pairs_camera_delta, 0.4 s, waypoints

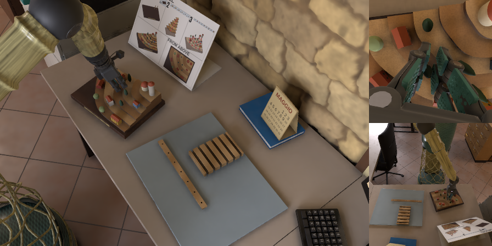R -261 -155 1516, 24 44 87, 44 75 -50, 13. Base. Camera 1217, 0 -59 -81

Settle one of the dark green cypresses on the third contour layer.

position x=+0 y=-1 z=+1 rotation rx=-2.5 ry=+0.3 rz=-0.1 grip=+15 | base forward=+0 left=+0 turn_left=+0.0
